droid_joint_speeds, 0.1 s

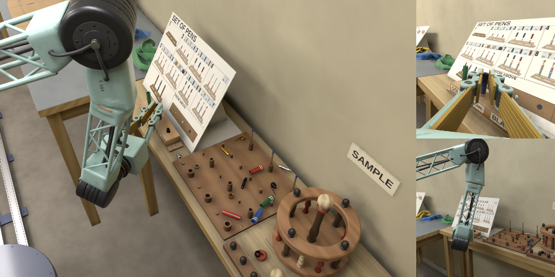R joints 26 68 130 113 97 -17, 753 -11 80, 77 64 -1, 64 -77 0, 13. Torso joints 144. Camera 453 -895 869, 35 61 -71, 87 -49 0

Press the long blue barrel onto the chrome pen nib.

[0.00, 0.00, 0.00, 0.00, 0.00, 0.00, 1.00, 0.000]
